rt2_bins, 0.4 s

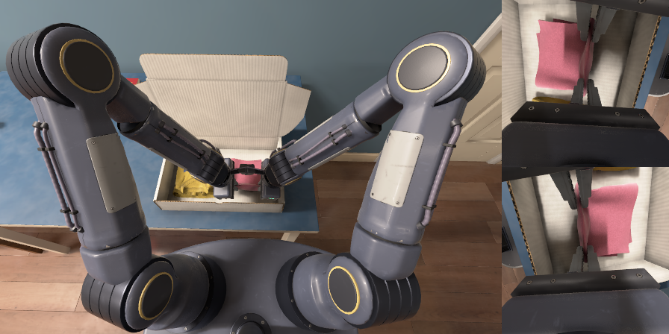R 363 -35 41, 22 22 -95, 98 -4 21, 7. L 364 54 42, 20 -23 -95, -98 0 -21, 7. Base. Head 0 60. Camera 39 0 737, 49 0 -87, 0 -100 0

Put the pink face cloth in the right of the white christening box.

0 127 128 127 128 130 128 243 128 128 127 128 129 128 245 128 128 128 128 128
